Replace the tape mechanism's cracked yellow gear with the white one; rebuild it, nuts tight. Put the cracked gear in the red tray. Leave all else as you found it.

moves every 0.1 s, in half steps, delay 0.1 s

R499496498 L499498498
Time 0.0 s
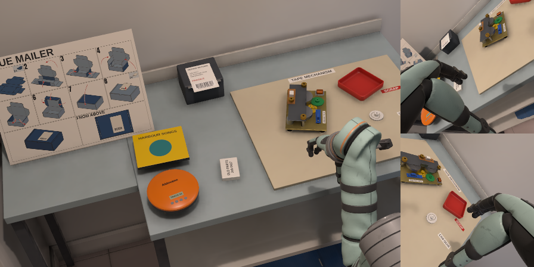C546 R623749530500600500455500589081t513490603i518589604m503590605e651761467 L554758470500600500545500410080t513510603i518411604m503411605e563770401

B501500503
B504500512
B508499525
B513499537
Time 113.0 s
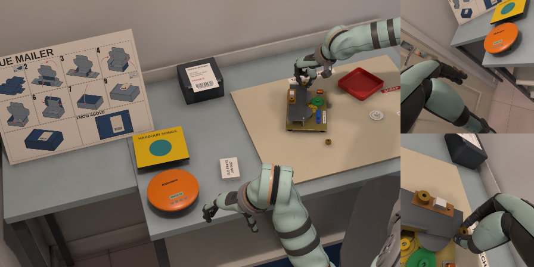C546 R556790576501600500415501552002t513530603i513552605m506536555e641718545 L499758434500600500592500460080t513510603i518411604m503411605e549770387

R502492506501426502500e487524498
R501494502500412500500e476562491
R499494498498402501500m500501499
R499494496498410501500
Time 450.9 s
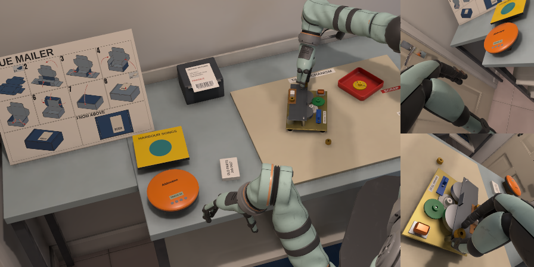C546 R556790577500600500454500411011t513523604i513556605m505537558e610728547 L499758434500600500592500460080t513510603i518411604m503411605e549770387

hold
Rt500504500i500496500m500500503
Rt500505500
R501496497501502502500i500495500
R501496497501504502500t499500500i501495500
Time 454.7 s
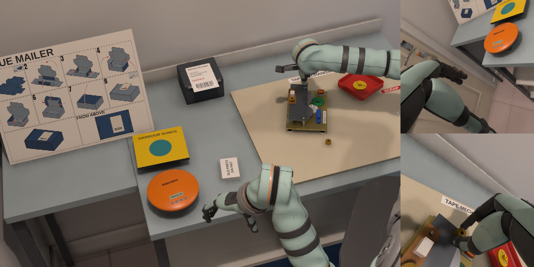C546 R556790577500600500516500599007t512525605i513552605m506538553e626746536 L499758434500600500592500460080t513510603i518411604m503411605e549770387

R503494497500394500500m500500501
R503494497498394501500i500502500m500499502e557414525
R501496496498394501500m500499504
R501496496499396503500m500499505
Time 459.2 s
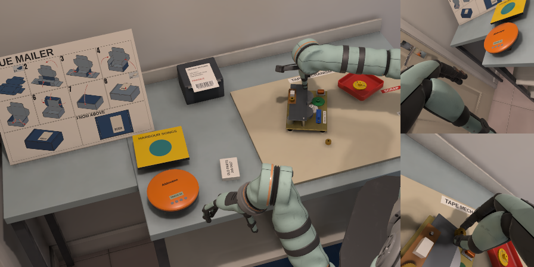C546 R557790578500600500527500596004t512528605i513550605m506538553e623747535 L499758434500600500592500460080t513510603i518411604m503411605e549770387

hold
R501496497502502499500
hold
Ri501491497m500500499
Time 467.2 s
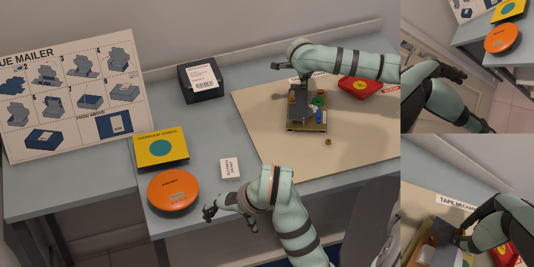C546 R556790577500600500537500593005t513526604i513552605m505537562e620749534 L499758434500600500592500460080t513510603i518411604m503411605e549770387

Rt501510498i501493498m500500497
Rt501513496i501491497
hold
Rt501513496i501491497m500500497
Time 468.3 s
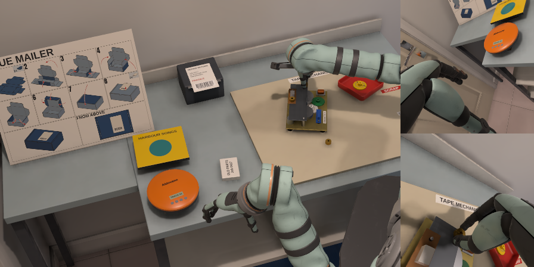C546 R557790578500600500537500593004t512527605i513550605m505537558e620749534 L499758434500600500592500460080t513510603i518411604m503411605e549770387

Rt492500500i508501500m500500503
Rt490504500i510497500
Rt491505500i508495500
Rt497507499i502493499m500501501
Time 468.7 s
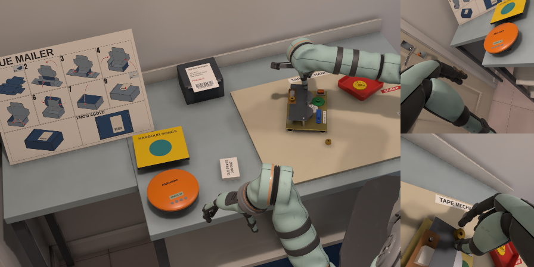C546 R557790578500600500537500593008t505525605i521553605m505537561e620749534 L499758434500600500592500460080t513510603i518411604m503411605e549770387

Rt505510499i497490498m500501501
Rt510512498i494488497
Rt511508499i495492498m500500501
Rt510507499
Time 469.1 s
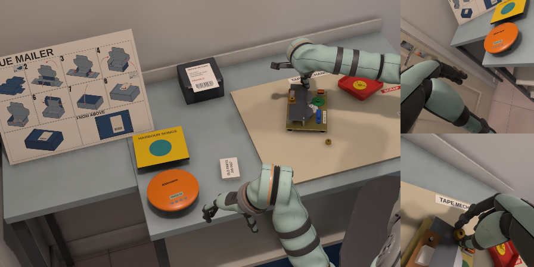C546 R557790578500600500537500593000t503531604i522545604m505538563e620749534 L499758434500600500592500460080t513510603i518411604m503411605e549770387

hold
Rt510508497i497492496
Rt510509497i497492496m500500501
Rt510510496i496491495
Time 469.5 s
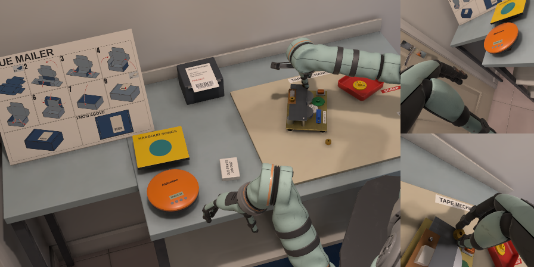C546 R557790578500600500537500593000t506529605i520547605m505537563e620749534 L499758434500600500592500460080t513510603i518411604m503411605e549770387

hold
Rt509512496i498490496
hold
Rt503500500i498502501
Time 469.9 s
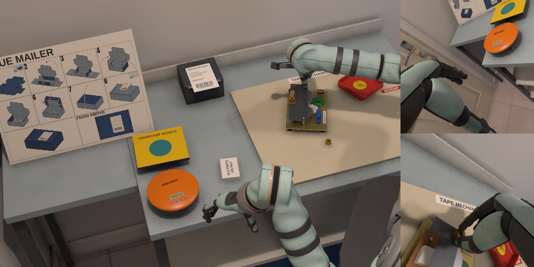C546 R557790578500600500536500593003t510527605i515549605m505537564e620749534 L499758434500600500592500460080t513510603i518411604m503411605e549770387

Rt502497500i498504500
Rt502496500i498505500
Rt499497499i501504499
Rt494499500i506501500
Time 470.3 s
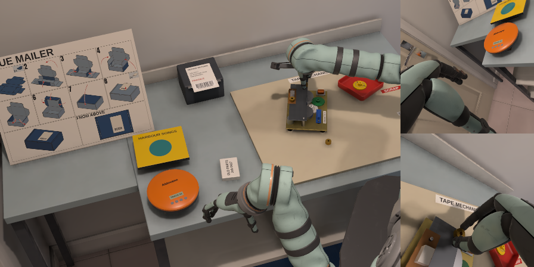C546 R557790578500600500537500593008t512525605i513552605m505537564e620749534 L499758434500600500592500460080t513510603i518411604m503411605e549770387

Rt490503500i510498500
Rt489506500i510495500
Rt494507500i506494500
Rt501509499i499491498
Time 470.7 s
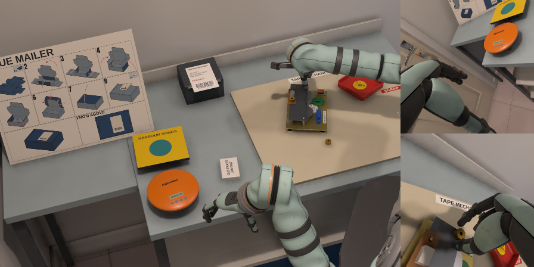C546 R557790578500600500537500593007t504525605i522552605m505537564e620749534 L499758434500600500592500460080t513510603i518411604m503411605e549770387

Rt508511499i495488497
Rt510511498i494488496
Rt510507499i496493498
Rt510507498
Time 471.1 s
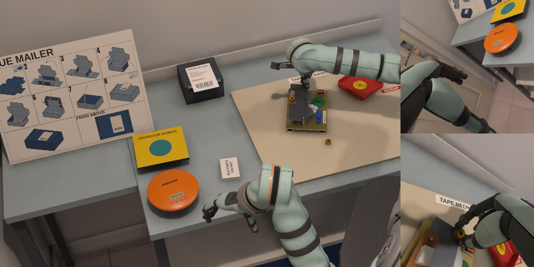C546 R557790578500600500537500593000t504531605i521545605m505537564e620749534 L499758434500600500592500460080t513510603i518411604m503411605e549770387

hold
Rt510509497i496492496
Rt510510497
Ri496491495
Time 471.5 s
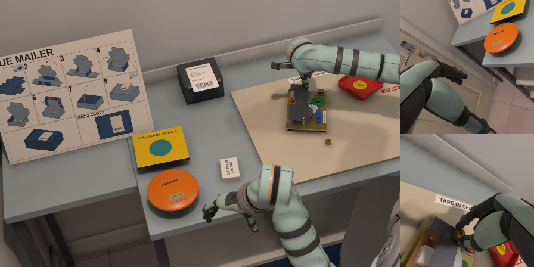C546 R557790578500600500537500593000t505530605i520547605m505537564e620749534 L499758434500600500592500460080t513510603i518411604m503411605e549770387

Rt510512496
Ri499490496
hold
Rt504498499i498503500
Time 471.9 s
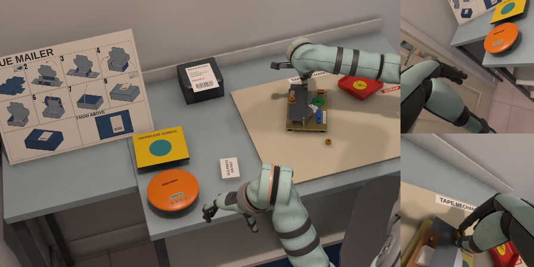C546 R557790578500600500536500593003t509527605i514549605m505537564e620749534 L499758434500600500592500460080t513510603i518411604m503411605e549770387

Rt503496500i498506500
Rt502496500i499505500
Rt497498500i504503500
Rt491501500i508499500
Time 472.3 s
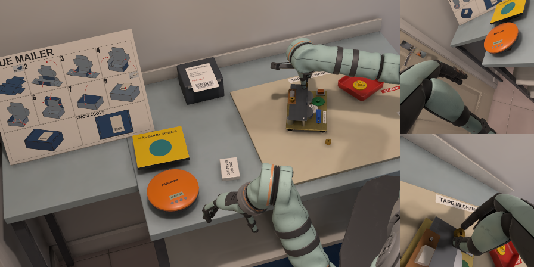C546 R557790578500600500536500593009t512524605i513553605m505537564e620749534 L499758434500600500592500460080t513510603i518411604m503411605e549770387

Rt489505500i511496500
Rt492506500i508494500
Rt498508499i502493499
Rt506510499i496490498
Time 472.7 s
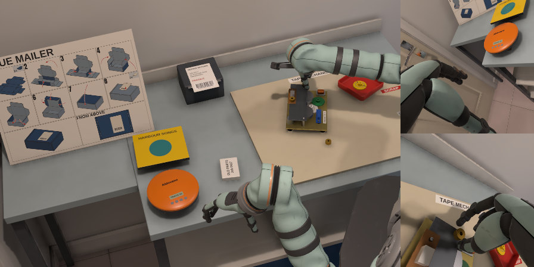C546 R557790578500600500537500593005t502527605i524551605m505537564e620749534 L499758434500600500592500460080t513510603i518411604m503411605e549770387

Rt509512498i494488496
Rt511507499i496492497
hold
Ri497493497
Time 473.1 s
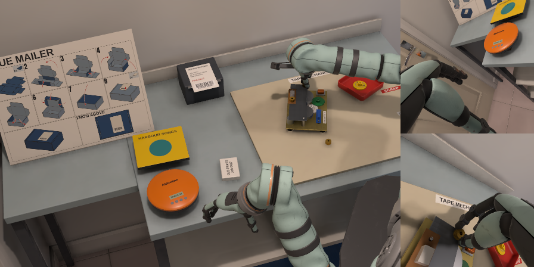C546 R557790578500600500537500593000t504531605i521545605m505537564e620749534 L499758434500600500592500460080t513510603i518411604m503411605e549770387

Rt510508498i496493497
hold
Rt510509497i496492496
Rt510510496
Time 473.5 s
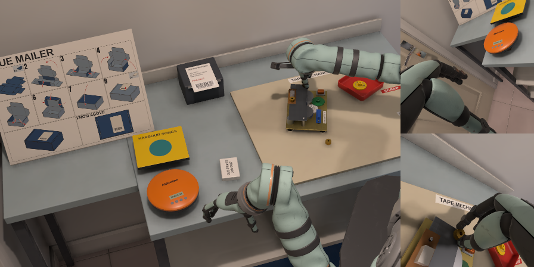C546 R557790578500600500536500593000t505529605i519547605m505537564e620749534 L499758434500600500592500460080t513510603i518411604m503411605e549770387

Rt510511496
Ri499490496
Rt506511497i499491497
Rt505504499i499498499
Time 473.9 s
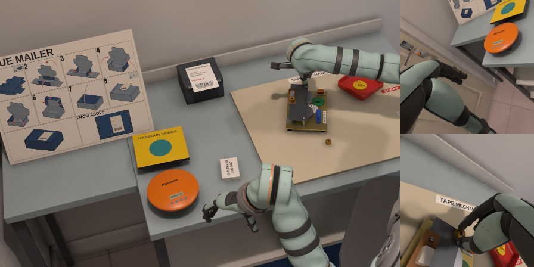C546 R556790578500600500536500593002t507528604i516548605m505537564e620749534 L499758434500600500592500460080t513510603i518411604m503411605e549770387

Rt504496500i500505500
Rt504495500i500506500
hold
Rt502498500i499503500
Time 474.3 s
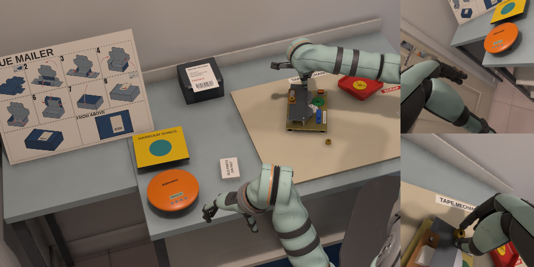C546 R557790578500600500536500593007t509525604i515552605m505537564e620749534 L499758434500600500592500460080t513510603i518411604m503411605e549770387

Rt502499500
Ri499500500
Rt500500501
Rt501500500i499500500m500499498
Rt501500500
Rt501499500i499502500
hold
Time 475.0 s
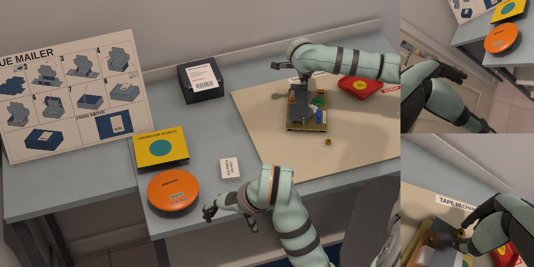C546 R557790578500600500537500593010t512523604i513555605m505537562e620749534 L499758434500600500592500460080t513510603i518411604m503411605e549770387

hold
R501488497
R501482497
R501482496502496499500
R501484491502488499500
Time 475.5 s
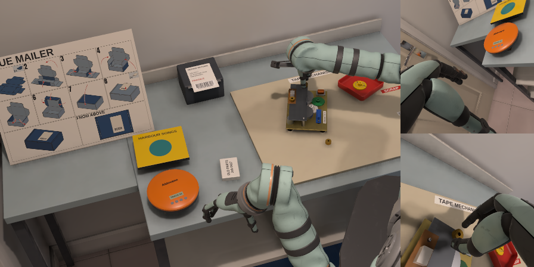C546 R557789578500600500536500593012t513522605i513557605m505537562e620749534 L499758434500600500592500460080t513510603i518411604m503411605e549770387

R505484484500480500500
R507486477500472500500
R507488470500468500500e542478511
R506490466500466500500
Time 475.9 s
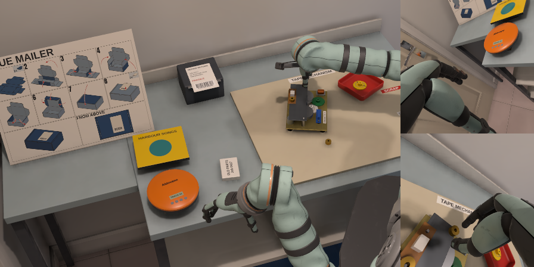C546 R557786575501600500523499597012t513522605i513557605m505536562e625747535 L499758434500600500592500460080t513510603i518411604m503411605e549770387

R508492466498464501500
R508492466498462501500
R508494466500462500500
R508496466500464500500
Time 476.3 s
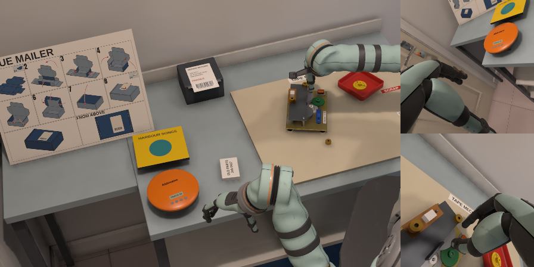C546 R559785568500600500495500600012t513522605i513557605m505536562e634742536 L499758434500600500592500460080t513510603i518411604m503411605e549770387

R508496466498464501500
R508496466500464500500
R507496464500464500500
R507496464500464500500
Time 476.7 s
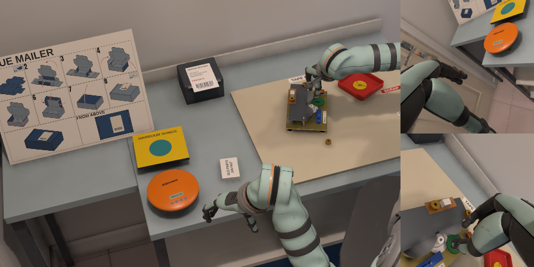C546 R560785560500600501467499595012t513522605i513557605m505536562e643737537 L499758434500600500592500460080t513510603i518411604m503411605e549770387

R508496466498464501500
R508496466498462501500
R509498465500462500500
R509498465500464500500
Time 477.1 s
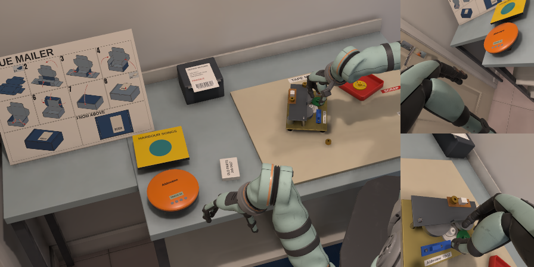C546 R561785553500600500442500582012t513522605i513557605m505536562e649731537 L499758434500600500592500460080t513510603i518411604m503411605e549770387

R508496466500464500500
R508496466500464500500e515462508
R507498464498464501500
R507500464498464501500
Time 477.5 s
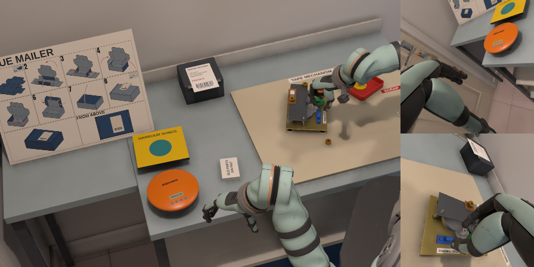C546 R563785546500600501422499562012t513522605i513557605m505536562e654724538 L499758434500600500592500460080t513510603i518411604m503411605e549770387

R508500466500464500500
R508502466500462500500
R508504466500462500500
R508506468500464500500
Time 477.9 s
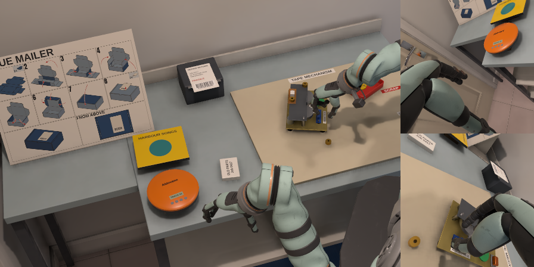C546 R564785539500600501407499538012t513522605i513557605m505536562e655717539 L499758434500600500592500460080t513510603i518411604m503411605e549770387

R507510470497464499500
R505514471497464499500
R506518475500464500500
R505522477500464500500
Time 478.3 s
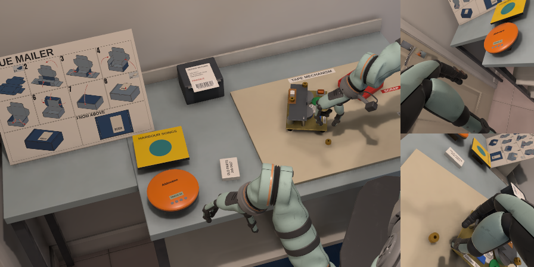C546 R566788532500600500401500511012t513522605i513557605m505536562e653711542 L499758434500600500592500460080t513510603i518411604m503411605e549770387

R503524484500466500500
R503522489500468500500
R502518493500476500500
R501510497500484500500
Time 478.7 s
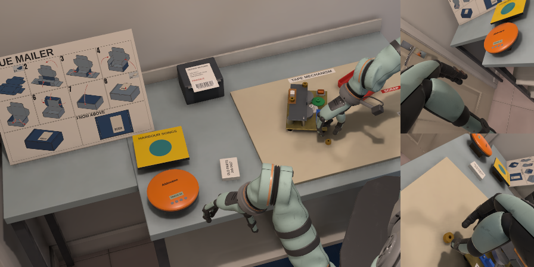C546 R566794529500600501401500484012t513522605i513557605m505536562e647708545 L499758434500600500592500460080t513510603i518411604m503411605e549770387

R501502497
hold
hold
R501508497500498500500
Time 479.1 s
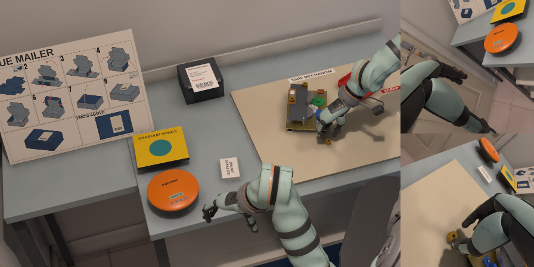C546 R567796529500600501403500477012t513522605i513557605m505536562e645707546 L499758434500600500592500460080t513510603i518411604m503411605e549770387

R501518497498498501500
R501518497
R501514497
R501506497
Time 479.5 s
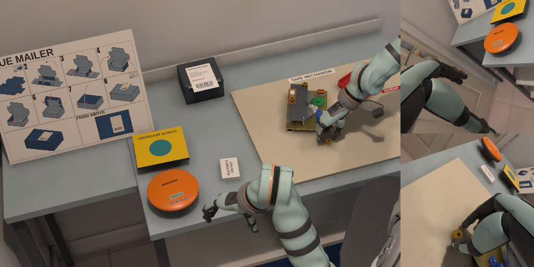C546 R567799529500600500403499477012t513522605i513557605m505536562e644709546 L499758434500600500592500460080t513510603i518411604m503411605e549770387

hold
hold
hold
Re503506497
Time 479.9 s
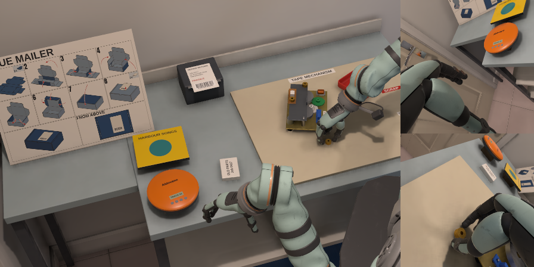C546 R567801529500600500403499477012t513522605i513557605m505536562e644710546 L499758434500600500592500460080t513510603i518411604m503411605e549770387

Re518518490
Re530532482
Re533546474
Re534550470
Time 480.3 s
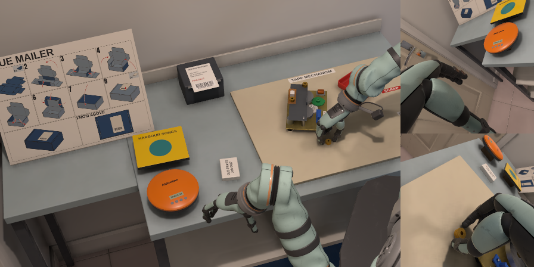C546 R567801529500600499403499477012t513522605i513557605m505536562e647714544 L499758434500600500592500460080t513510603i518411604m503411605e549770387

Re530550469
hold
hold
hold
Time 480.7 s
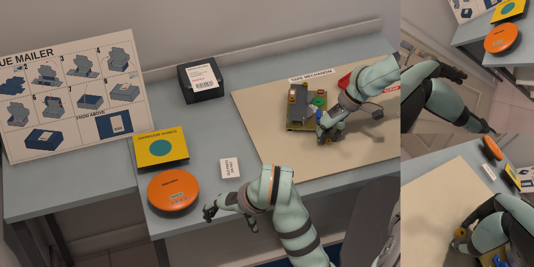C546 R567801529500600500403500477012t513522605i513557605m505536562e653723538 L499758434500600500592500460080t513510603i518411604m503411605e549770387

hold
Rt500506500i500496500
hold
Ri500496500
R501496497t500505500i500496500
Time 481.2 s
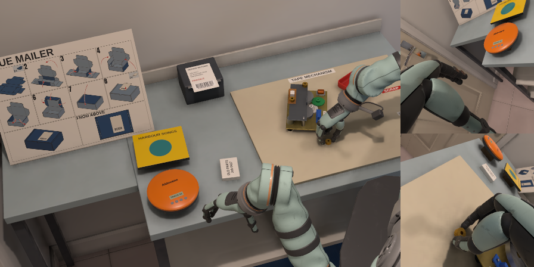C546 R567801529500600500403499477006t513527605i513554605m505536562e653723538 L499758434500600500592500460080t513510603i518411604m503411605e549770387

Rt500505500i500496500
Rt500503499i500498499
Rt501506498i501494498m500500499
Rt501510496i502490496m500500497
hold
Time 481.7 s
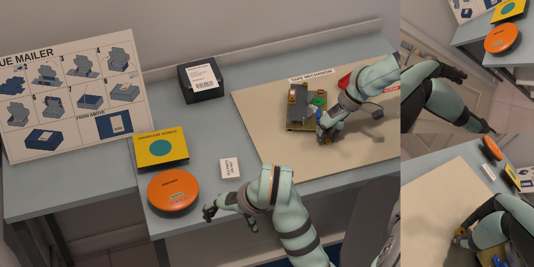C546 R567801529500600500403499477003t513529605i513553605m505536562e653723539 L499758434500600500592500460080t513510603i518411604m503411605e549770387

Rt501510497i502489497m500500497
R501492497i501490497m500500497
R501486497
R499486498500496500500m500500497e499492503
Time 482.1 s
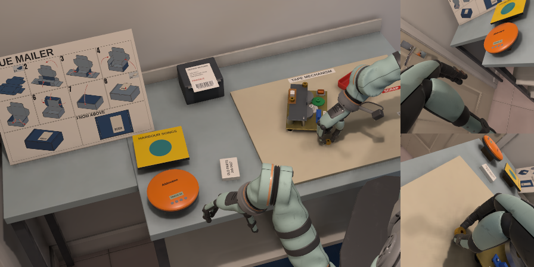C546 R567800529500600500403499477003t513529604i513552605m506537558e653722539 L499758434500600500592500460080t513510603i518411604m503411605e549770387

R499488498500492500500
R501486497500484500500
R501482497500478500500t501511496m500500498
R500478500502472499500
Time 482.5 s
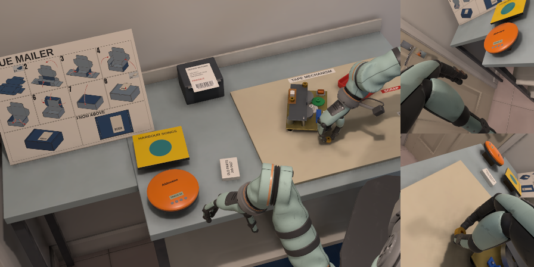C546 R567798529499600500405499470003t513529604i513552605m506537556e652719540 L499758434500600500592500460080t513510603i518411604m503411605e549770386

R498476501501468497500
R497474499499466498500m500501498
R497474499498464501500
R498474501500464500500
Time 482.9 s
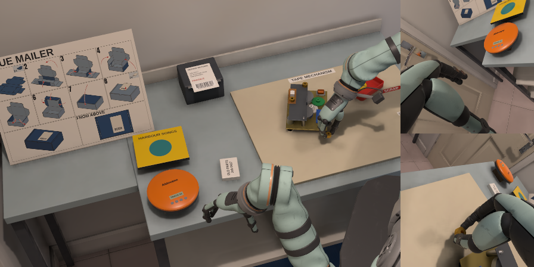C546 R566793529500600500414500449002t513529604i513552605m506537554e648714544 L499758434500600500592500460080t513510603i518411604m503411605e549770387

R497474503500464500500
R493474504500464500500
R491476505500464500500
R492478507500466500500
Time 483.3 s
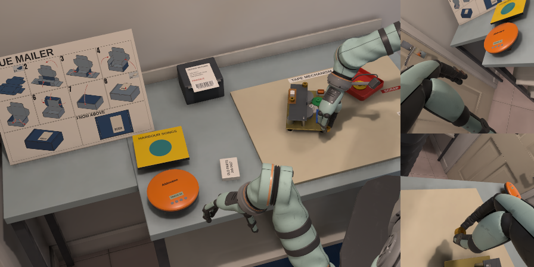C546 R565788530500600500432500427003t513529604i513552605m506538553e645714545 L499758434500600500592500460080t513510603i518411604m503411605e549770387

R491480509500466500500
R489482510500464500500
R487486511500464500500
R485488513500466500500
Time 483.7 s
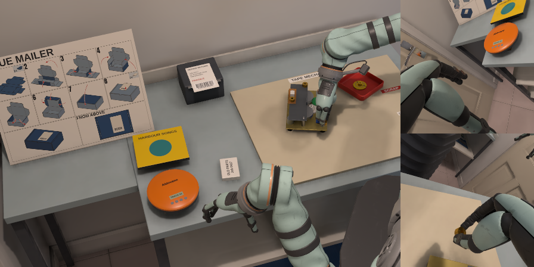C546 R563784533500600499454500411003t513529604i513552605m506538553e639716547 L499758434500600500592500460080t513510603i518411604m503411605e549770387

R485492513500466500500
R484494514502464499500
R484494514502464499500
R484496514500466500500
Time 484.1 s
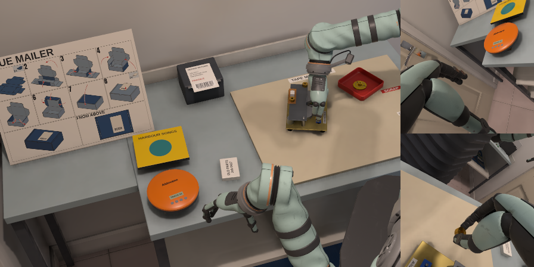C546 R559783536500600499480499402003t513529604i513552605m506538553e630720548 L499758434500600500592500460080t513510603i518411604m503411605e549770387

R484498514500466500500
R485498513502464499500
R485500513502464499500
R485502513503466501500
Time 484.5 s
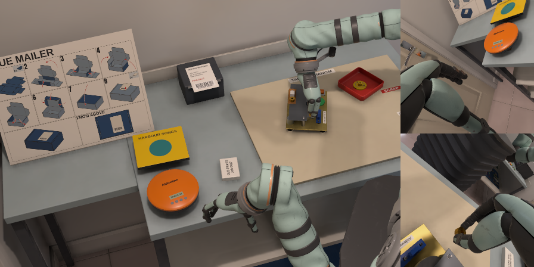C546 R556783540500600499507499400003t513529604i513552605m506538553e619722549 L499758434500600500592500460080t513510603i518411604m503411605e549770387

R485502513503466501500
R487504511500468500500
R492508507500472500500
R494510502502478499500
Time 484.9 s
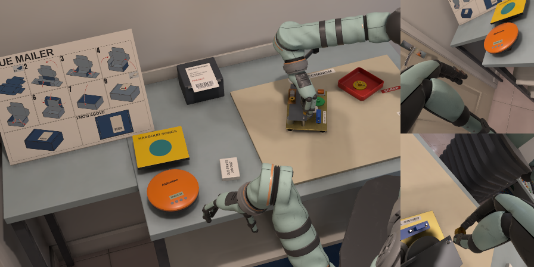C546 R552785543500600499532499405003t513529604i513552605m506538553e610724548 L499758434500600500592500460080t513510603i518411604m503411605e549770387

R497510499502486499500
R501506497
hold
hold
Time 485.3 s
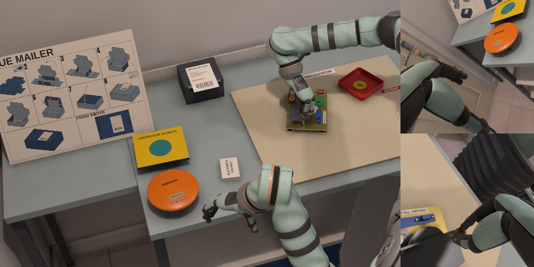C546 R551788544500600499543499410003t513529604i513552605m506538553e606726547 L499758434500600500592500460080t513510603i518411604m503411605e549770387

hold
R500500500500498500500
R499502503501498502500
hold
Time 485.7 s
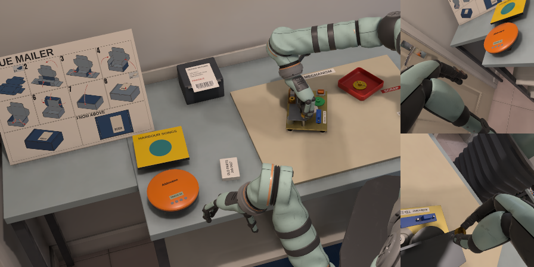C546 R551788544500600500544500410003t513529604i513552605m506538553e606726547 L499758434500600500592500460080t513510603i518411604m503411605e549770387

R502498499
hold
R501496497
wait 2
R501496496501502497500
